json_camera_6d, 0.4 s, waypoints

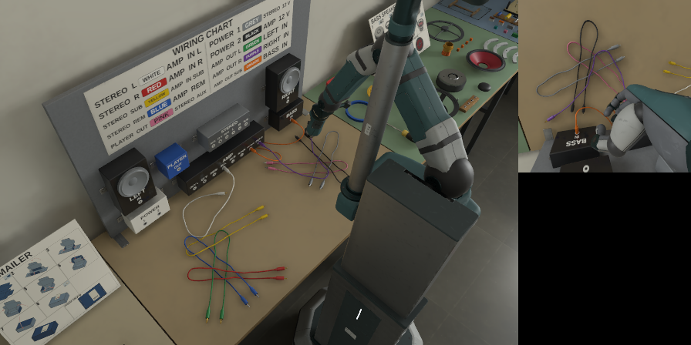R 196 -195 1638, -12 -33 93, -21 93 30, 10, tips 18 29 107, 18 65 108, 6 44 74. Base. Camera 1326, 0 -64 -77
{"arm": {"position": [0.196, -0.195, 1.638], "rotation": [0.970, 0.159, 0.186, -0.211, 0.929, 0.303], "gripper": 0.010, "thumb": [0.018, 0.029, 0.107], "index": [0.018, 0.065, 0.108], "middle": [0.006, 0.044, 0.074]}, "base": [0.000, 0.000, 0.000]}

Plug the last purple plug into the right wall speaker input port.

{"arm": {"position": [0.196, -0.195, 1.638], "rotation": [0.970, 0.159, 0.185, -0.211, 0.929, 0.304], "gripper": 0.010, "thumb": [0.018, 0.029, 0.107], "index": [0.018, 0.065, 0.108], "middle": [0.006, 0.044, 0.075]}, "base": [0.108, 0.000, 0.000]}
